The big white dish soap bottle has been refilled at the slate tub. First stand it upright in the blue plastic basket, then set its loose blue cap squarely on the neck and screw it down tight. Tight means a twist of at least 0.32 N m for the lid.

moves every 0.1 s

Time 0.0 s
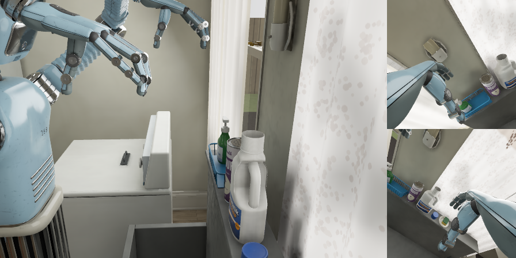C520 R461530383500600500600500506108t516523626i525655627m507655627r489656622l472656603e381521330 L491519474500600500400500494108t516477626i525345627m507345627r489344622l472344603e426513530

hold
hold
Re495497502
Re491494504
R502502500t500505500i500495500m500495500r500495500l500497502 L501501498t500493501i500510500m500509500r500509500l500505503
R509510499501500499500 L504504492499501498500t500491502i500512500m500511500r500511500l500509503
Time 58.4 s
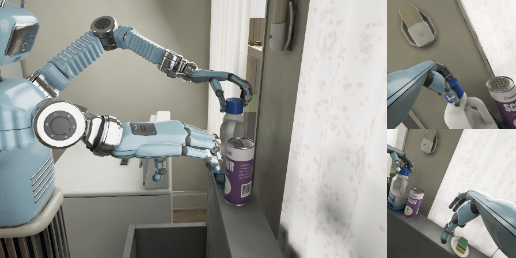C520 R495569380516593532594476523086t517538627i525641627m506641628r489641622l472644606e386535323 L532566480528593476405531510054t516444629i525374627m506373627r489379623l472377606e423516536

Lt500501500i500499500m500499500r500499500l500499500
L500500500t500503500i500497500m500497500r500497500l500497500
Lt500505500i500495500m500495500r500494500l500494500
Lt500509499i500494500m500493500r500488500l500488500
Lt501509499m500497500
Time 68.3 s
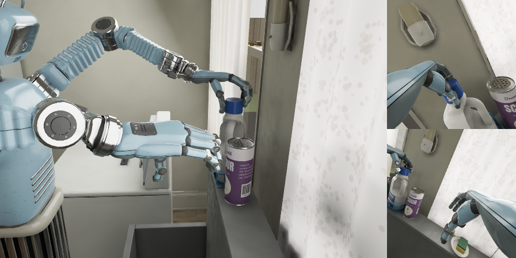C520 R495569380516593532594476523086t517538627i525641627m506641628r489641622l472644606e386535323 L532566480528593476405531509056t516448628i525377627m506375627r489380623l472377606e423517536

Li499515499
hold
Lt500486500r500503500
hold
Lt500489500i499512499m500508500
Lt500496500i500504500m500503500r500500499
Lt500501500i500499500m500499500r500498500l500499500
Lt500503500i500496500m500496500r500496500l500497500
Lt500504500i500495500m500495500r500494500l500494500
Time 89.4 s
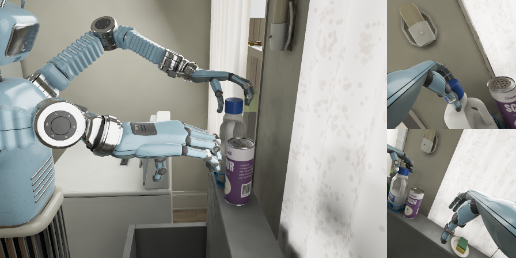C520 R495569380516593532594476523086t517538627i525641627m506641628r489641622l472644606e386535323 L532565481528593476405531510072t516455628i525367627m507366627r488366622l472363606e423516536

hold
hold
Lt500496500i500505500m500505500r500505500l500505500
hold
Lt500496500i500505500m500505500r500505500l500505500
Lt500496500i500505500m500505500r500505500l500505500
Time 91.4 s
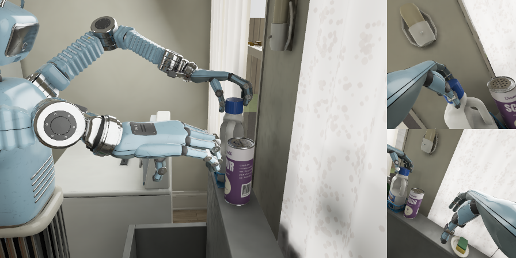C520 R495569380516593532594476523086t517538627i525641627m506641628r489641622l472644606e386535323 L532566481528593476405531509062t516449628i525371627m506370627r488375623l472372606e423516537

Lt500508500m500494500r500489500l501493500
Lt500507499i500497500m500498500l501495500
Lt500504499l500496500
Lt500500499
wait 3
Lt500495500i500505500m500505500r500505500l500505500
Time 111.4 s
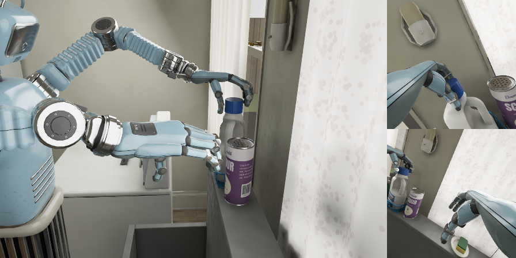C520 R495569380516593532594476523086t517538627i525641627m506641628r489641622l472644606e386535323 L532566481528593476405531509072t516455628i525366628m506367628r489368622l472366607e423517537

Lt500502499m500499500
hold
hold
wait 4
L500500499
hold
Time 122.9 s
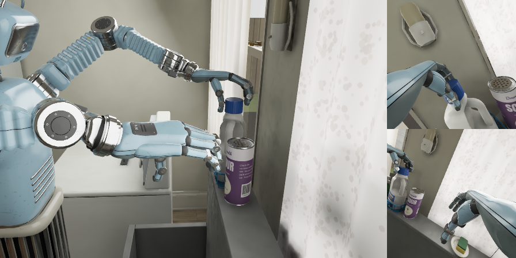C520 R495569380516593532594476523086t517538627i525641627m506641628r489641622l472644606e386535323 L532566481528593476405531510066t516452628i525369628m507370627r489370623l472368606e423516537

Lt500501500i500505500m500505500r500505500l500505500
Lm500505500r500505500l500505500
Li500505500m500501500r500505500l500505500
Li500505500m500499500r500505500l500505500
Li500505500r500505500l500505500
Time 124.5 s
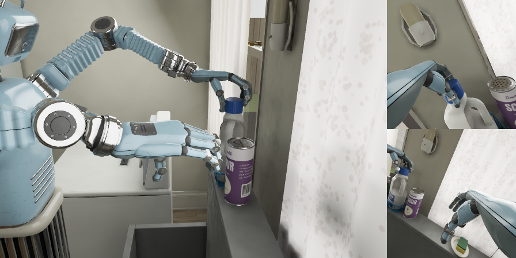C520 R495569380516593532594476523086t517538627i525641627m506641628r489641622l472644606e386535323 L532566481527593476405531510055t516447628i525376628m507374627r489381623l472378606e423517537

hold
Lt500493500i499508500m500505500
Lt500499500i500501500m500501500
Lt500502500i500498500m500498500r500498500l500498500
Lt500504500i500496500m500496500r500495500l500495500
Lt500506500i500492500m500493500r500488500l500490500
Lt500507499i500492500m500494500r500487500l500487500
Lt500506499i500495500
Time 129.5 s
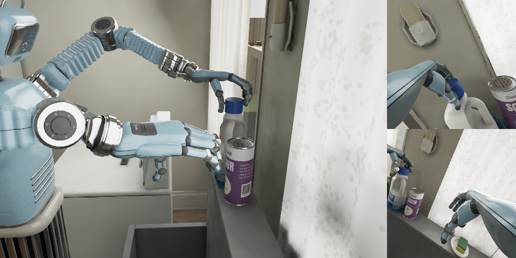C520 R495569380516593532594476523086t517538627i525641627m506641628r489641622l472644606e386535323 L532566482528593476405531510062t516452628i525373628m507373627r489374623l473371606e423517537

Lt500502500i500505500m500505500r500505500l500505500
Lt500501500i499500500m500500499r500504500l500504500
Lt500495500i499503500m500501500
Lt501487500i499506500m500503500
Lt501482500i499511500m500506500
Lt501485500i499511499m500507499
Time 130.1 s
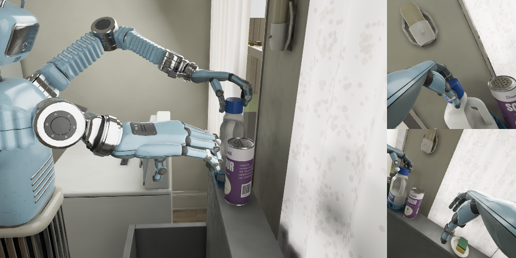C520 R495569380516593532594476523086t517538627i525641627m506641628r489641622l472644606e386535323 L532566482528593476405531510056t516447628i525375628m507374627r489378623l473376606e423517537

Lt500486499i499513499m500509499r500502500l500502500
Li499514499
hold
hold
L500500501500501501500
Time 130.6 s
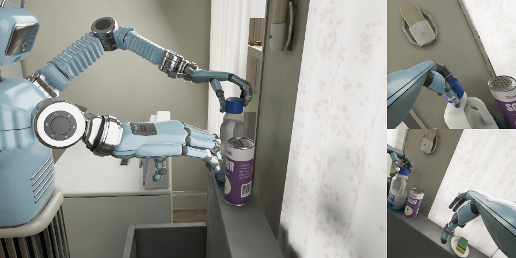C520 R495569380516593532594476523086t517538627i525641627m506641628r489641622l472644606e386535323 L532566482528593476405531510055t516446628i525375628m507374627r489380623l472378606e423517537

hold
Lt500493500i500508500m500505500
Lt500499500i500501500m500501500
Lt500502500i500498500m500498500r500498500l500498500
Lt500504500i500496500m500496500r500495500l500495500
Lt500506500i500493500m500493500r500488500l500490500
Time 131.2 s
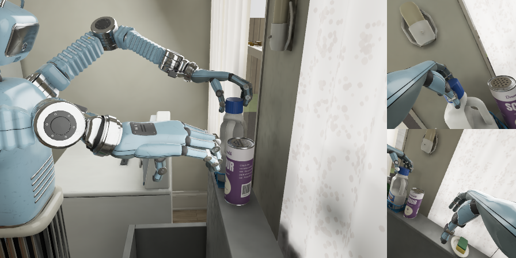C520 R495569380516593532594476523086t517538627i525641627m506641628r489641622l472644606e386535323 L532566482527593476405530510061t516449628i525372628m507372628r489378623l472376606e423517537

Lt500507500r500488500l501492500
Lt500506499l500494500
Lt500502500m500500499l500495500
hold
Lt500499500
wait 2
Lm500500501
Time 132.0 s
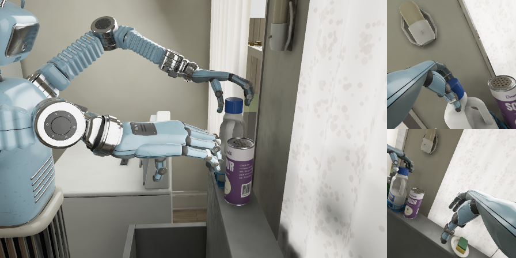C520 R496569380516593532594476523086t517538627i525641627m506641628r489641622l472644606e386535323 L532566482527593476405530510072t516456628i525367628m507367627r489366623l472364606e423516537

Lt500496500i500504500m500505501r500505500l500505500
hold
Lt500496500i500504500m500505500r500505500l500505500
Lt500499500i500505500m500505500r500505500l500505500
Lt500501500m500505500r500505500
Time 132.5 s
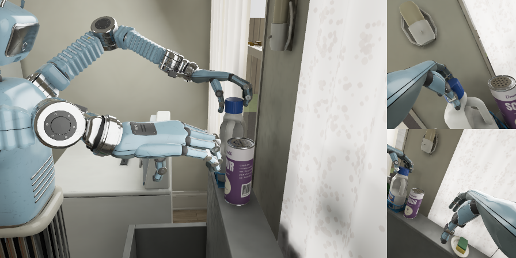C520 R495569380516593532594476523086t517538627i525641627m506641628r489641622l472644606e386535323 L532566482527593476405530510062t516452628i525373628m507374628r489374623l472371606e423517537

Li500505500m500505500r500505500l500505500
Li500505500m500499500r500505500l500505500
Li500505500r500505500l500505500
Lt500494501i500502500m500502500r500502500l500502500
Lt501488500i499506499m500506499r500501500
Lt501482500i499510499m500508499
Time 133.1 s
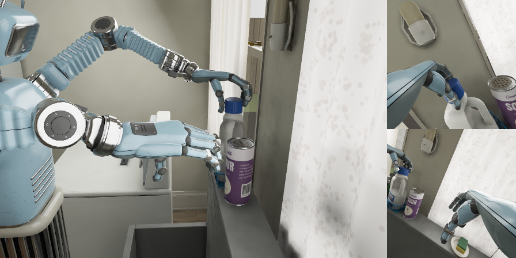C520 R495569380516593532594476523086t517538627i525641627m506641628r489641622l472644606e386535323 L532566482527593476405530510058t516450628i525376628m507375628r489380623l472377606e423517537

Li499511499
Lt500485500i499514499m500509499r500502500l500502500
Lt500486499
hold
hold
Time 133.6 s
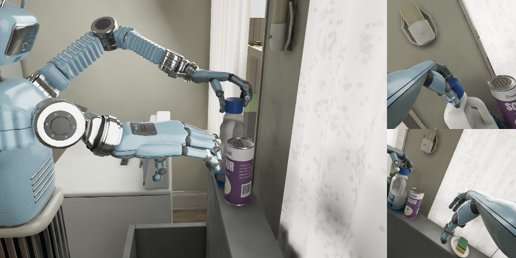C520 R495569380516593532594476523086t517538627i525641627m506641628r489641622l472644606e386535323 L532566482527593476405530510055t516447628i525376627m507375628r489382623l472379606e423517537

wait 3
L500499501
hold
hold
Lt501489499i499511499m500508499
Lt500496500i500504500m500503500
Lt500501500i500499500m500499500r500499500l500499500
Lt500503500i500497500m500497500r500497500l500497500
Lt500504500i500495500m500495500r500494500l500494500
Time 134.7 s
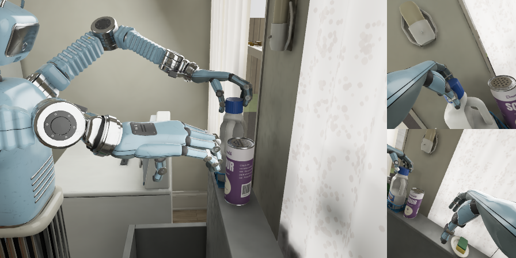C520 R495569380516593532594476523086t517538627i525641627m506641628r489641622l472644606e386535323 L532566482527593476405530510060t516450628i526374628m507373628r489381623l472378606e423517537

Lt500506500i500492500m500492500r500485500l500488500
Lt500507500m500494500
Li499497500m500497500
Lt500500499l500496500
L499499500
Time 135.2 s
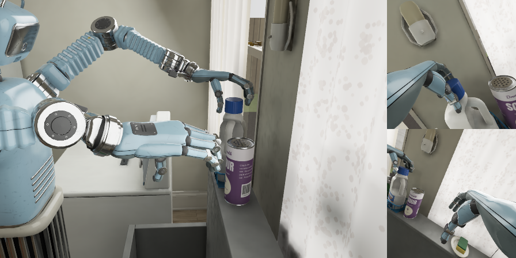C520 R496569380516593532594476523086t517538627i525641627m506641628r489641622l472644606e386535323 L532566482527593476405530510075t516458628i525366628m507366628r489366623l472365607e423516537

L499498500500499499500
Lt500499500m500501499
hold
L500499500
hold
Lt500495500i500504500m500505500r500504500l500504500
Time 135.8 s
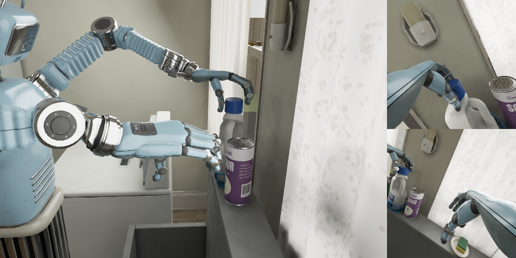C520 R495569380516593532594476523086t517538627i525641627m506641628r489641622l472644606e386535323 L532565482528593476405531509071t516455628i525367628m507367627r489366623l472364607e423517537

Lr500505500
Lt500499500i500504500m500505500l500504500
Lt500502500i500505500m500505500r500505500l500504499
Lm500505500r500505500l500504500
Li500505500m500505500r500505500l500505500
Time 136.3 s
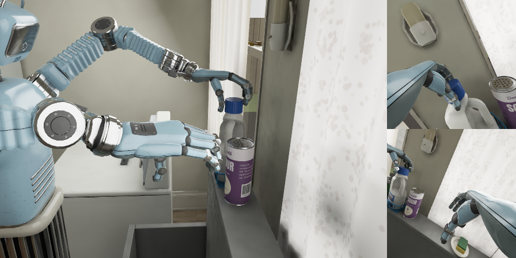C520 R495569380516593532594476523086t517538627i525641627m506641628r489641622l472644606e386535323 L532565482528593476405531509063t516454628i525374628m507375627r489374623l472371606e423517537

Li500505500m500499500r500505500l500505500
Li500499500m500500501r500505500l500505500
L499500500t500494501i500502500m500502500
Lt500487501i500507500m500505500
Lt501482500i499512499m500507499
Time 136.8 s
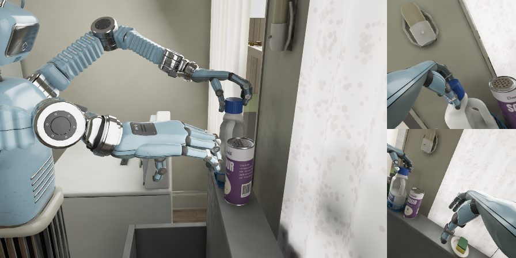C520 R495569380516593532594476523086t517538627i525641627m506641628r489641622l472644606e386535323 L532565482528593476405531510057t516449629i525375628m507375627r489380623l472377606e423517537

Lm500507499
Lt501486499i499513499m500509499r500501500l500502500
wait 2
Lt500493500i499507500m500505500
Lt500499500i500501500m500501500l500499500
Lt500502500i500498500m500498500r500497500l500497500
Lt500504500i500496500m500496500r500495500l500494500
L500500500t500506500i500493500m500492500r500488500l500490500
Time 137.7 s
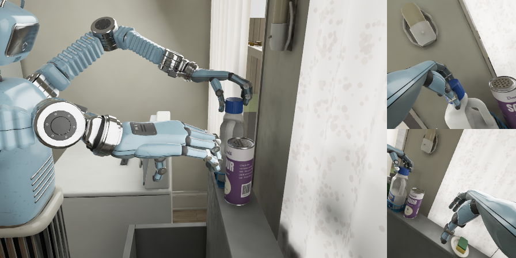C520 R495569380516593532594476523086t517538627i525641627m506641628r489641622l472644606e386535323 L532565482528593476405531509063t516451628i525372628m507372628r489377623l472374607e423517537

Lt500507500i500493500r500488500l501492500
Lt500506499i500496499l501494500
Lt500501499m500499499l500495500
L499500500
Lm500501500
Lt500499500
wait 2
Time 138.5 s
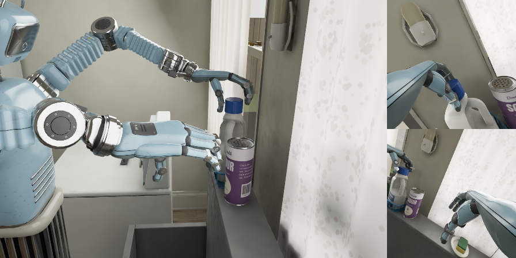C520 R495569380516593532594476523086t517538627i525641627m506641628r489641622l472644606e386535323 L532566482528593476405531510072t516455628i525367627m507367627r489366623l472364607e423517537

Lt500495500i500506500m500505500r500505500l500504500
hold
Lt500495500i500506500m500505500l500504500
Lt500501500i500506501m500505500r500505500l500504500
Li500501501m500505500r500505500l500504500
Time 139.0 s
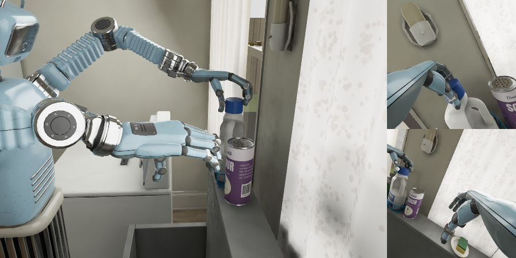C520 R495569380516593532594476523086t517538627i525641627m506641628r489641622l472644606e386535323 L532566482528593476405531510062t516452628i525374627m507374627r489373623l472370607e423517537

Lt500499500m500499500r500506500l500506500
Lt500492501i499503500m500500499
Lt500485500i499509499m500502499
Lt501481499i499512499m500506499
Lt501484499i499512499m500506500
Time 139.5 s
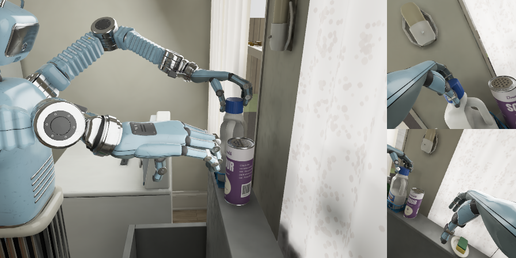C520 R495569380516593532594476523086t517538627i525641627m506641628r489641622l472644606e386535323 L532566482528593476405531510056t516446628i525374627m507373627r489378623l472375607e423517537

Lt501485499i499514499m500508500r500502500l500502500
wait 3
Lt500493500i499508500m500505500
Lt500499500i500501500m500501500
Lt500502500i500498500m500498500r500498500l500498500
Lt500503500i500496500m500496500r500495500l500495500
L500500500t500507500i500493500m500493500r500488500l501492500
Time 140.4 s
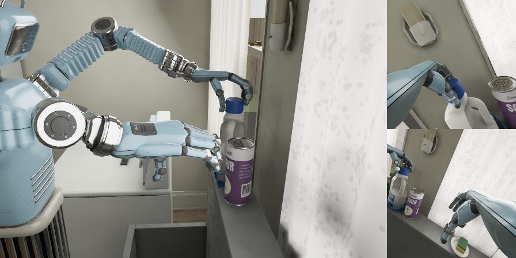C520 R495569380516593532594476523086t517538627i525641627m506641628r489641622l472644606e386535323 L532565482528593476405531509063t516449628i525370628m507370627r489376623l472373607e423517537

Lt500508500i500494500r500489500l500489500
Lt500507499i500497500m500498500
hold
Lt500500499i500501500
hold
Lt500499500
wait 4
L499500500
hold
hold
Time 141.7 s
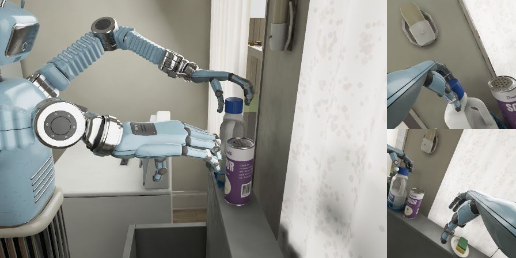C520 R495569380516593532594476523086t517538627i525641627m507641628r489641622l472644606e386535323 L532566482528593476405531510072t516455628i525367628m507366627r489367623l472364607e423517537

Lt500495500i500504500m500505500r500504500l501504499
Li500505500
Lt500495500i500505500m500505500r500505500l500504500
Lt500501500i500505500m500505500r500505500l500505500
Li500505500m500505500r500505500l500505500
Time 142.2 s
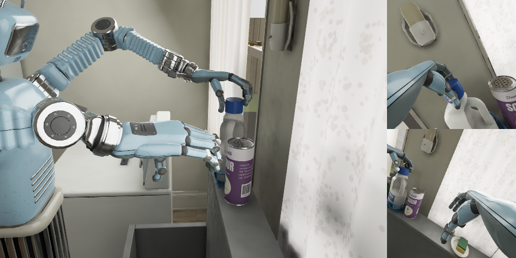C520 R495569380516593532594476523086t517538627i525641627m506641628r489641622l472644606e386535323 L532566482528593476405531510062t516451628i525373628m507373627r489373623l472370606e423517537

Li500505500m500500499r500505500l500505500
Lt500493500i500502500m500500499l500504500
Lt500486500i499505500m500502500
Lt500480500i499509500m500506500
Lt501484500i499511500
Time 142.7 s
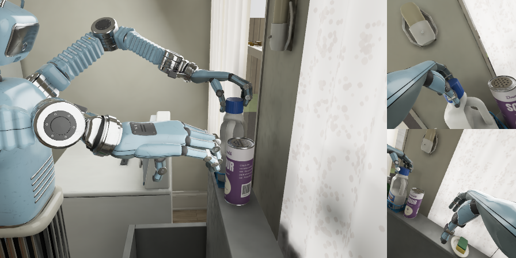C520 R495569380516593532594476523086t517538627i525641627m506641628r489641622l472644606e386535323 L532566482528593476405531510055t516445628i525374628m507373627r489377623l472375606e423517537

L500500500t501485499i499514499m500509499r500503500l500502500
Lm500510499
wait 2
Lt500492500i499508500m500505500
Lt500499500i500501500m500501500
Lt500502500i500498500m500498500r500497500l500498500
Lt500504500i500496500m500496500r500495500l500495500
Lt500507500i500494500m500493500r500488500l500490500
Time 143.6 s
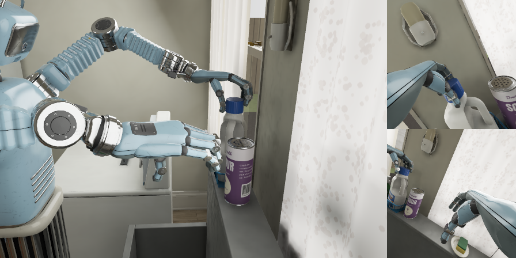C520 R495569380516593532594476523086t517538627i525641627m507641628r489641622l472644606e386535323 L532566482528593476405531509061t516448628i525371628m507370627r489377623l472375606e423517537

Lt500508500i500494500r500489500l501492500
Lt500508499i500497500m500498500l500494500
Lt500504499m500501500l500495500
Lt500500499
hold
Lt500499500
hold
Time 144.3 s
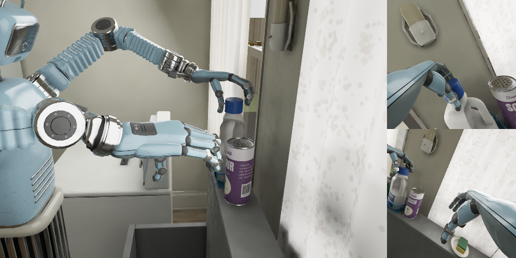C520 R496569380516593532594476523086t517538627i525641627m506641628r489641622l472644606e386535323 L532566482528593476405531509072t516455628i525366628m507367627r489366623l472363606e423517537

hold
Lt500495500i500504500m500505500r500504500l500505500
hold
Lt500495500i500504500m500505500r500504500l500505500
Lt500501500i500504500m500505500r500505500l500505500
Li500505500m500505500l500505500
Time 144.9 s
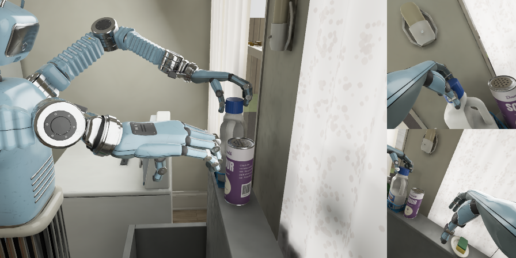C520 R495569380516593532594476523086t517538627i525641627m506641628r489641622l472644606e386535323 L532566482528593476405531510062t516451628i525372628m507373627r489373623l472371606e423517537

Lm500499500r500505500l500505500
Li500505500m500498500r500505500l500505500
Li499500500r500505500l500505500
Lt500494501i499503500m500503500l500502500
Lt500488501i499507500m500506500
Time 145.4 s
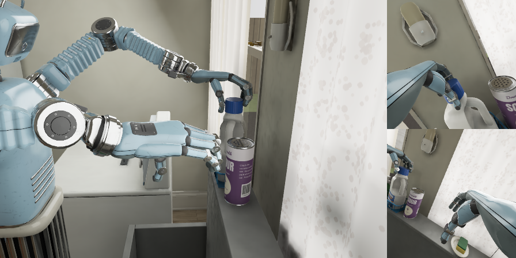C520 R495569380516593532594476523086t517538627i525641627m506641628r489641622l472644606e386535323 L532566482528593476405531510060t516450628i525375628m507373627r489379623l472377606e423517537

Lt500482500i499512499m500508499
hold
Li499513499m500508499
Lt501487499r500501500l500501500
L500500501
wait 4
L500500501
L500500502
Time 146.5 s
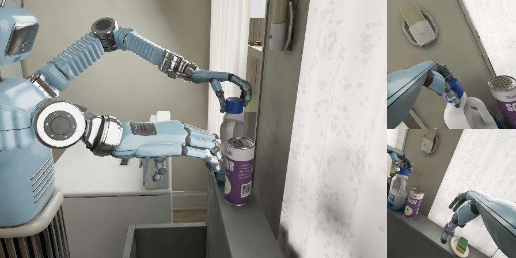C520 R495569380516593532594476523086t517538627i525641627m506641628r489641622l472644606e386535323 L532566482528593476406531510055t516446629i525375628m506374627r489380623l472378606e423518537

hold
L500500501
hold
Lt500490499i499510499m500507499
Lt500496500i500504500m500503500
Lt500501500i500499500m500499500r500499500l500499500
Lt500503500i500497500m500497500r500497500l500497500
Lt500504500i500495500m500495500r500494500l500494500
Lt500507500i500493500m500493500r500487500l501490500
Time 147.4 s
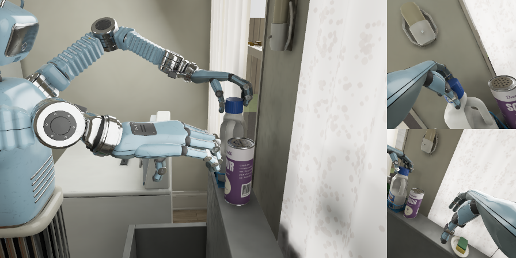C520 R495569380516593532594476523086t517538627i525641627m506641628r489641622l472644606e386535323 L532566482528593476405531509064t516451628i525371628m507370628r489375623l472373606e423517537

Lt500507500m500495500
Lt500506499m500498500l500494500
Lt500501500l500496500
Lt500499500
Lt500498500
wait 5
L499500499
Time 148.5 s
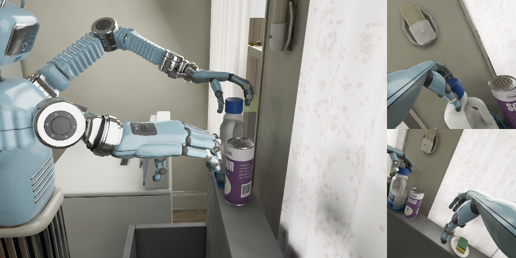C520 R495569380516593532594476523086t517538627i525641627m506641628r489641622l472644606e386535323 L532566482528593476405531509072t516455628i525367628m507366628r489366623l473364606e423517537

hold
hold
hold
Lt500496500i500504500m500505500r500504500l500504500
L500499500
Lt500496500i500504500m500505500r500504500l500504500
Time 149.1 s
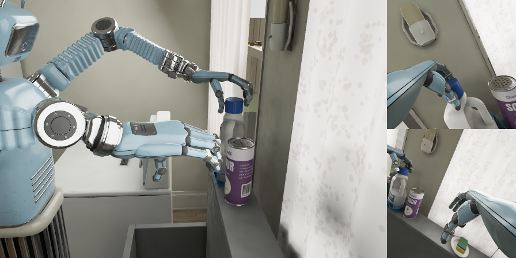C520 R495569380516593532594476523086t517538627i525641627m506641628r489641622l472644606e386535323 L532566482528593476405531509065t516452628i525370628m507371628r489370623l473368607e423517537

Lt500496500i500505500m500505500r500505500l500504500
Lt500501500m500505500l500504500
Li500505500m500505500r500505500l500504500
Li500505500m500499500r500505500l500504500
Li500505500r500505500l500504500
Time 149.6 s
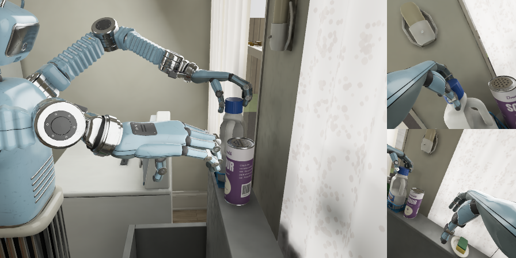C520 R496569380516593532594476523086t517538627i525641627m506641628r489641622l472644606e386535323 L532566482528593476405531509062t516453628i525376628m507374628r489377623l473374606e423517537

Lt500495500i500502499m500502499l500504500
Lt500488500i499506499m500506499
Lt501482500i499510499m500508499
Li499511500
Lt501484499i499514499m500509499r499503500l500502500
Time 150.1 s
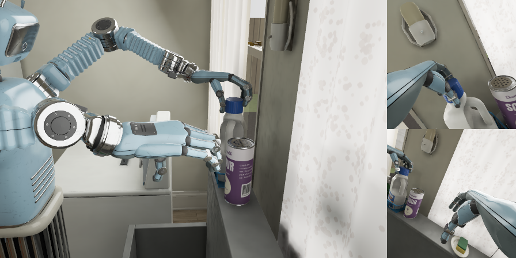C520 R495569380516593532594476523086t517538627i525641627m506641628r489641622l472644606e386535323 L532566482528593476405531510055t516447628i525376627m507374627r489379623l473377606e423517537

Lm500510499
L500500501
Ll500501500
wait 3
Lt500489500i499511500m500508500
Lt500496500i500504500m500503500
Lt500501500i500499500m500499500r500499500l500499500
Lt500503500i500497500m500497500r500497500l500497500
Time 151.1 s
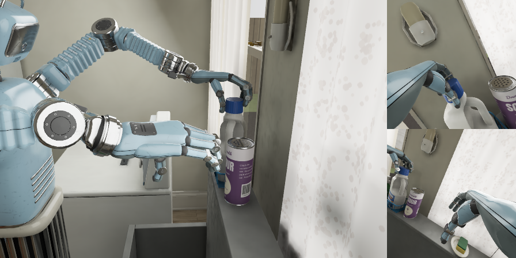C520 R495569380516593532594476523086t517538627i525641627m506641628r489641622l472644606e386535323 L532566482528593476406531509059t516449628i526374627m507373627r488381623l473379606e423518537

Lt500505500i500495500m500495500r500494500l500494500
Lt500507500i499492500m500493500r500486500l501490500
Lt500507500m500495500l500491500
Lt500504500i500497500m500498500l500494500
Lt500500499l499494500
hold
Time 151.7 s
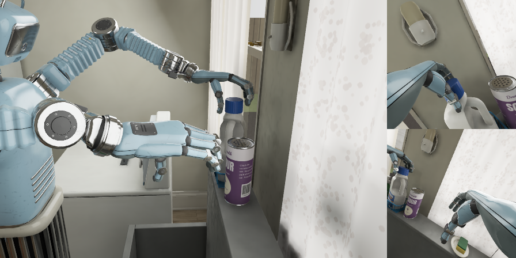C520 R496569380516593532594476523086t517538627i525641627m506641628r489641622l472644606e386535323 L532566482528593476405531509074t516457628i525366628m507366627r488367623l473366607e423518537

hold
hold
Lt500501500
Lt500495500i500504500m500505500r501504500l500504500
Li500505500
Lt500495500i500505500m500505500r500504500l500504500
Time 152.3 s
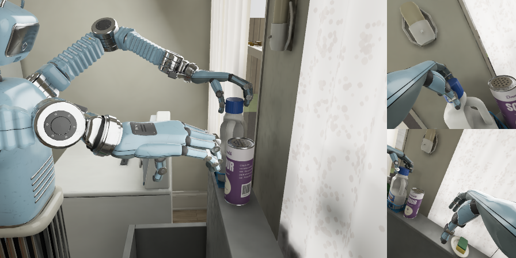C520 R495569380516593532594476523086t517538627i525641627m506641628r489641622l472644606e386535323 L532566482528593476405531510063t516450628i525370628m507371627r489370623l472367607e423518537

Lt500502500i500505500m500505500r500505500l500504500
Li500505500m500505500l500504500
Li500505500m500499500r500505500l500504500
Li500505500m500498500r500505500l500504500
L499500500t500497500i499501500m500501500r500505500l500506500
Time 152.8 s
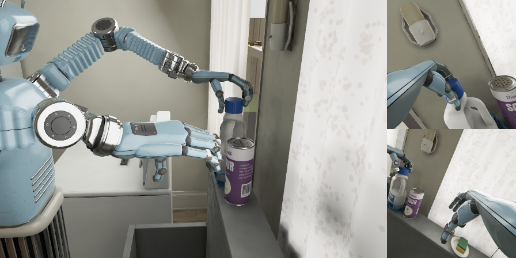C520 R496569380516593532594476523086t517538627i525641627m507641628r489641622l472644606e386535323 L532566482528593476405531509063t516453628i525376628m507372628r489377623l472373607e423518537

Lt500490501i499505500m500505500
Lt500484500i499509499m500507499
Lt500483500i499511499m500507499
Lt501485499i499513499m500508499r500501500l500501500
Li499514499m500509499r500502500l500502500
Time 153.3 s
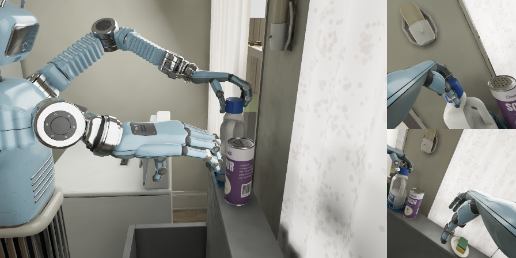C520 R495569380516593532594476523086t517538627i525641627m507641628r489641622l472644606e386535323 L532566482528593476405531510055t516447628i525376627m507374627r489380623l472377607e423518537

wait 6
Lt500492500i499508500m500505500
Lt500499500i500501500m500501500
Lt500502500i500498500m500498500r500498500l500498500
L500500501t500504500i500496500m500496500r500495500l500495500
Lt500507500i500492500m500493500r500488500l500490500
Lt500507500i500492500r500487500l500487500
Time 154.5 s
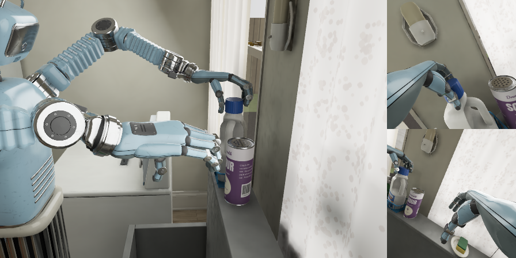C520 R495569380516593532594476523086t517538627i525641627m507641628r489641622l472644606e386535323 L532566482528593476405531509068t516453628i525369628m507368628r489372623l472371607e423518537

Lt500506499i500496499
L499500500t500501500i500499500
Lt500499500
hold
Li500501500
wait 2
